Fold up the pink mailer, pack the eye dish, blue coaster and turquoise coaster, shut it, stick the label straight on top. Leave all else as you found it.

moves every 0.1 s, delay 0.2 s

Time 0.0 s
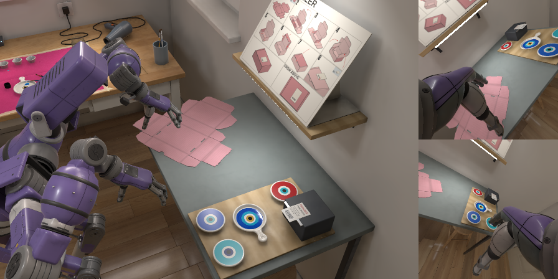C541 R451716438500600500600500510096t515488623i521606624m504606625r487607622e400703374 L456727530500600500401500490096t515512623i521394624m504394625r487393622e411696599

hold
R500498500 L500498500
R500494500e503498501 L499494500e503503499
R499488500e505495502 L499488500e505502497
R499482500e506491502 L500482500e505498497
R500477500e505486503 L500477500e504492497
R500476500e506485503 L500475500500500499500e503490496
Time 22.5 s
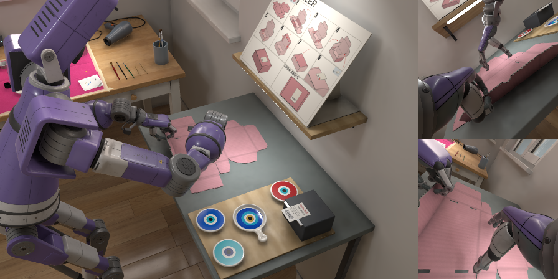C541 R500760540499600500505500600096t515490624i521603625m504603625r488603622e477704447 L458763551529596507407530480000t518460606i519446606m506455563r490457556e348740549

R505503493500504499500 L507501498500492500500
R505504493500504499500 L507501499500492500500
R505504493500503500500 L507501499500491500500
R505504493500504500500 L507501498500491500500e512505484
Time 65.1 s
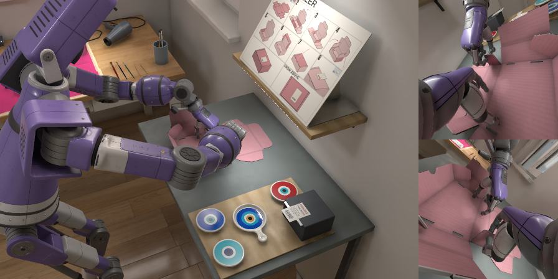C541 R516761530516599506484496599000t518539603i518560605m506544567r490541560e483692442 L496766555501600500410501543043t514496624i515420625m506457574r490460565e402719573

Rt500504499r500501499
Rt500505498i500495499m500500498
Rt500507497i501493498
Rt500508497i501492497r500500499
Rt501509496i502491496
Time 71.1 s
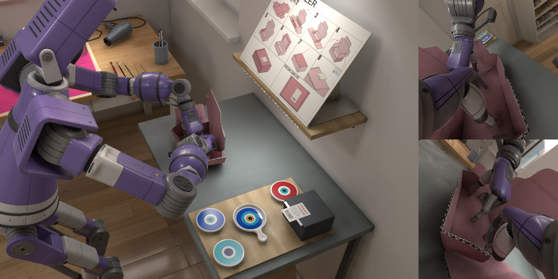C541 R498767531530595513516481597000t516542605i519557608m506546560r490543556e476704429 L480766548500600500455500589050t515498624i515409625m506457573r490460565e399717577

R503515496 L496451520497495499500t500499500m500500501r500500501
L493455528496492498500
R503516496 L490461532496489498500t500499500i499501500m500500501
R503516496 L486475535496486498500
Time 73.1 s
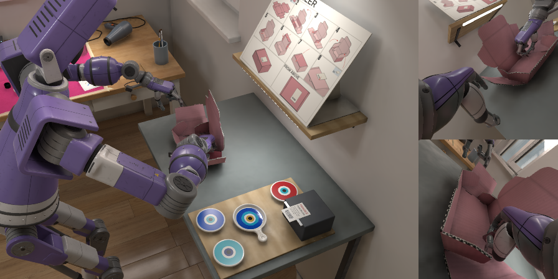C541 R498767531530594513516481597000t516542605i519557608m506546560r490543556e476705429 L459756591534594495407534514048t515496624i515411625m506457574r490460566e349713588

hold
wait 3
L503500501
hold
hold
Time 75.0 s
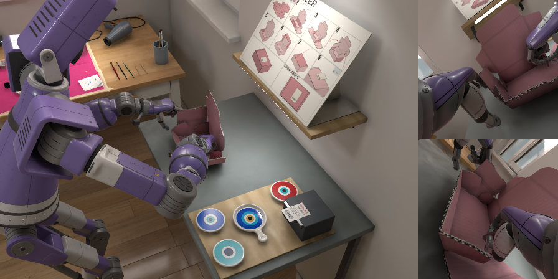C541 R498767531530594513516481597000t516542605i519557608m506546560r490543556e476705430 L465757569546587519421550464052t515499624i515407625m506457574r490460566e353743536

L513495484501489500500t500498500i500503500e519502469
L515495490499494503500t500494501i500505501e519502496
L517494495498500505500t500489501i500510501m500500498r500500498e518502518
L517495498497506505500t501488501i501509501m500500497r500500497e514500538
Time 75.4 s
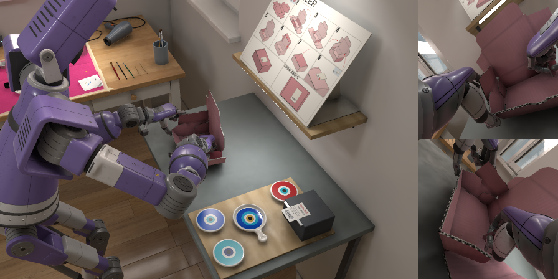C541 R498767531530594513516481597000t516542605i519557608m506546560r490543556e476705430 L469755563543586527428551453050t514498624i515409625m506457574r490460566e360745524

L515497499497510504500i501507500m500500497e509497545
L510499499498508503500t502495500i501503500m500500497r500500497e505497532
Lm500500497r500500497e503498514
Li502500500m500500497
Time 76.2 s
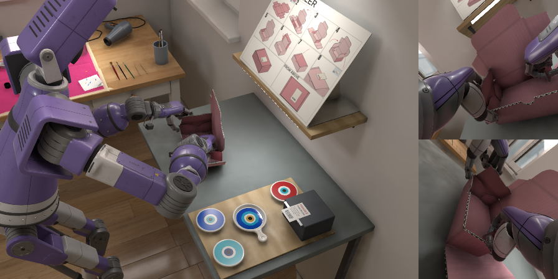C541 R498767531530594513516481597000t516542605i519557608m506546559r490543556e476704429 L474753563540589521421545458039t514490625i513415626m506457567r490459560e364744539

L507501497499516502500t501503500i502497500m500500505r500501504
L508502496498521504500t501504500i502497500m500500506r500501505
L507503494498522506500
L507504493497520509500i503499500r500500502
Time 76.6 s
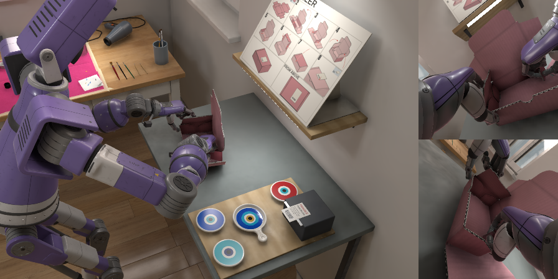C541 R498767531530595513516481597000t516542605i519557608m506546560r490543556e476704429 L475753563541590513414543472045t515494625i512412625m506457572r490460564e363742550

L507507493497517513500t501498500i503504501
L507509495497512516500t501492500i503511501m500500498r500500498
L507510497498507519500t501485499i503518500m500500497r500500497
L506510499497502520500t501483499i503520499m500500497
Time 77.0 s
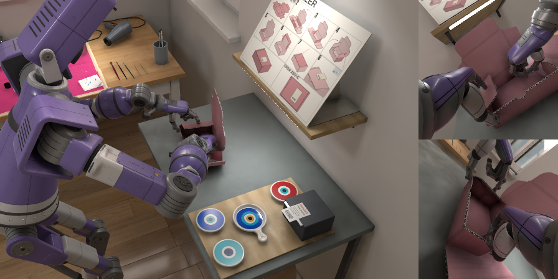C541 R498767531530595513516481597000t516542605i519557608m506546560r490543556e476704429 L477754560528596503405528491046t515494625i513411625m506457574r490460565e369735564

L506511501497499520500i502516499m500500497r500500497
L504511504495501519500m500500497r500500497
L503509505492505517500t502493500i500503500m500500497
L503507505t501496500i499498500m500500497r500500497
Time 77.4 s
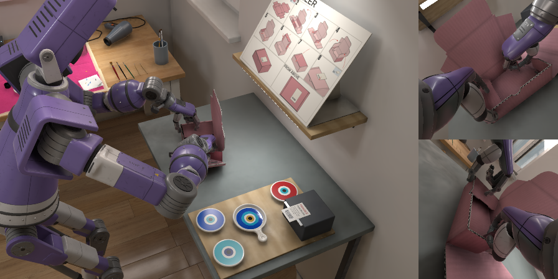C541 R498767531530595513516481597000t516542605i519557608m506546560r490543556e476704430 L477757559503600498400502492030t514487624i516427625m506457570r490460561e381732567

L503504504497502504500t500498500i499496501m500500497r500499498
L502503502t499499500i499494501m500499499r500499499
Lt499500500m500500501r500499502
Lt499501500i499495500m500500503r500500503
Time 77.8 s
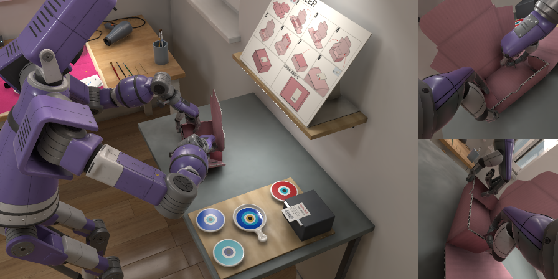C541 R498767531530595513516481597000t516542605i519557608m506546560r490543556e476704429 L477758560493599492400493497030t516486625i516426625m506456566r490459559e385730569

L502503504501497501500i499495500m500500503r500500503
L502504506501494501500m500500503r500501503
L501504506501493501500t499496500i499500500m500500503
L501503507501493501500t499496500r500500502
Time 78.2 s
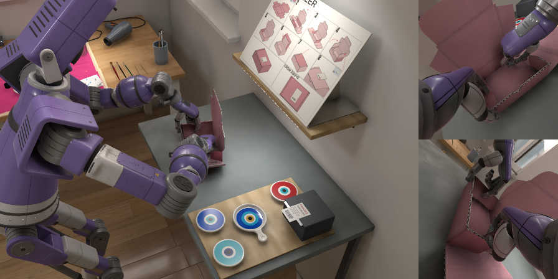C541 R498767531530595513516481597000t516542605i519557608m506546560r490543556e476704429 L477759560493599493401492493034t516488625i516423625m506456570r490459562e385730569

L501503507502493501500
L501503507502494501500t499498500i499501500m500500501r500500501
L500503505501498500500t499502500i499497500m500500501r500500501
L498502505501502499500t499508500i499490500m500500502r500500502
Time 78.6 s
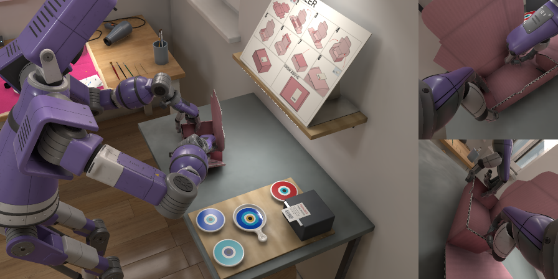C541 R498767531530595513516481597000t516542605i519557608m506546560r490543556e476704430 L476759562492599494402491485032t516487625i516423626m506456572r490459564e385731568

L496502505501505499500t499512500i499485500r500500502
L496501504502505499500t500511500i499485500
L496502503501505498500i499488499m500500501
L497502503501505498500i499492498
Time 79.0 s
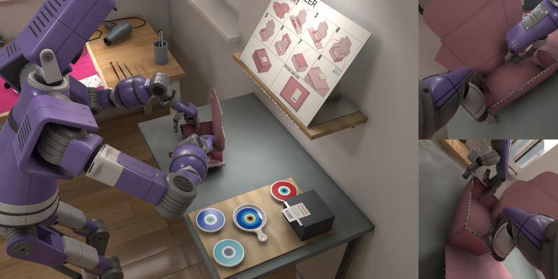C541 R498767531530595513516481597000t516542605i519557608m506546560r490543556e476704429 L475759563493600495401493490049t515497625i516411626m506456574r490459566e383730569

Li498494499
L501501503i498496499
hold
Li499502500
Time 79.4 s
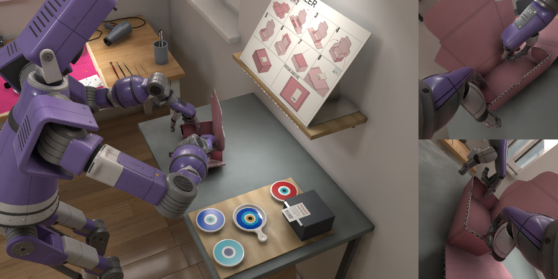C541 R498767531530595513516481597000t516542605i519557608m506546560r490543556e476704429 L474760563495600496400495495056t515500625i516403625m506456575r490459566e381730570

Lt500494499i499507500
Lt500492500
Lt500497500i499507501
Lt500496500i499508501
Lm500500499
Lt500487499i500516500m500500497r500500498
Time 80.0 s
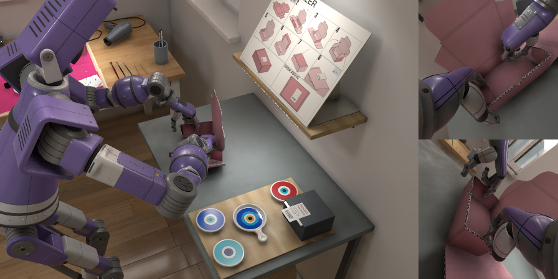C541 R498767531530595513516481597000t516542605i519557608m506546560r490543556e476704429 L474760563495600496400495495048t515494625i516407625m506456575r490459566e381730570

Lt501476498i501526498r500500497
Lt502472495i502530495m500500497
Lt500510500i498493499m500500502r500500502
Lt499518501i497480501
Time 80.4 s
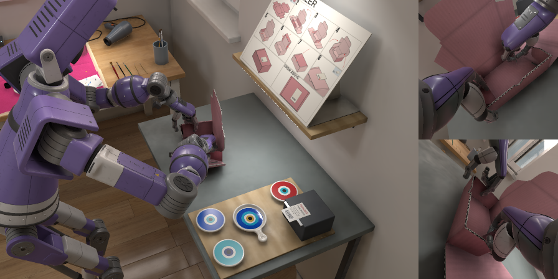C541 R498767531530595513516481597000t516542605i519557608m506546560r490543556e476704429 L474760563495600496400495495022t515478624i517427625m506456572r490459564e381730570

Lt499524501i496473501
Lt499509500i497483499
Lt500501500
Lt500497500
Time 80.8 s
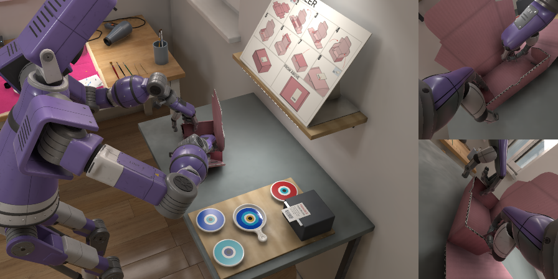C541 R498767531530595513516481597000t516542605i519557608m506546560r490543556e476704429 L474760563495600496400495495045t515494624i515412625m506456574r490459566e381730570

Li499499500
Li499501500
Li499503500
Li499504500
L501502502500501500500i499505500
L502502504500508500500i499506500
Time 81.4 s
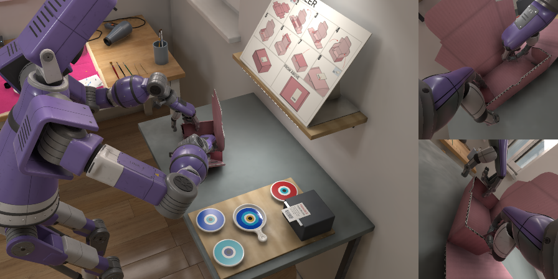C541 R498767531530595513516481597000t516542605i519557608m506546560r490543556e476704429 L474760563495600497400495495045t515492624i515408625m506456574r490459566e381730570

L503502507501515500500i499507501
L504502509501518500500i499507501
L504502510500520499500i500506501
L503502510500520499500i500505500
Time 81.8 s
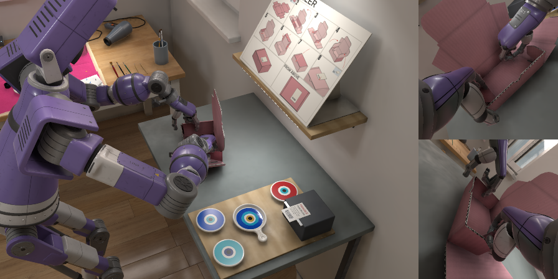C541 R498767531530595513516481597000t516542605i519557608m506546560r490543556e476704429 L475760565495600498401496512043t515492624i514413625m506456574r490459566e382728574

L503502509500520499500
L504502509501519499500i499504500
L504502510501520499500
L504502510501520499500
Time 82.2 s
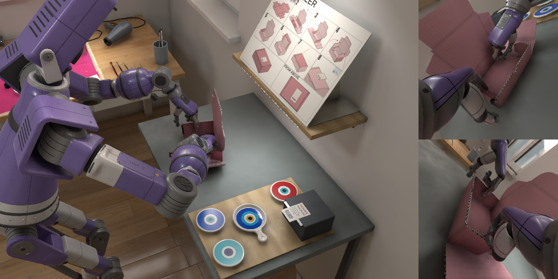C541 R498767531530595513516481597000t516542605i519557608m506546560r490543556e476704429 L475760568497600500408497539041t515492624i515415626m506456574r490459566e384724578

L505501510500519499500
L506501509500519499500
L507501508499519500500
L507501507499519500500
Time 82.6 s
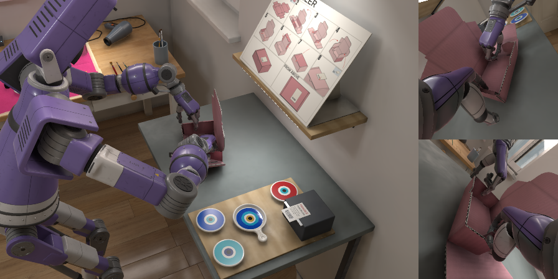C541 R498767531530595513516481597000t516542605i519557608m506546560r490543556e476704429 L476760571498600501420498560041t515492624i515415626m506456574r490459566e387721579

L508502506499518500500i499502499
L508502506500518500500
L508502506500519500500
L509502506500520500500
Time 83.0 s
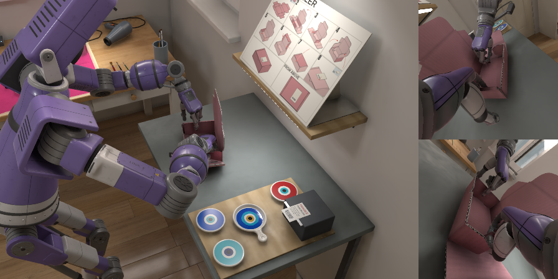C541 R498767531530595513516481597000t516542605i519557608m506546560r490543556e476704430 L479760573499600501442499581041t515492624i515415625m506456574r490459566e397715580

L509502504500520500500
L510502504500519500500
L509502503500518500500
L507502502500512500500
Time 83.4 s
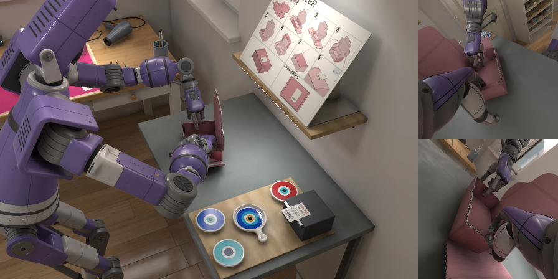C541 R498767531530595513516481597000t516542605i519557608m506546560r490543556e476704430 L482760575500600500466500594042t515492624i515414625m506456574r490459566e409709577

Li500504501
hold
Lm499501501
Lt500497500i500502500m500500501
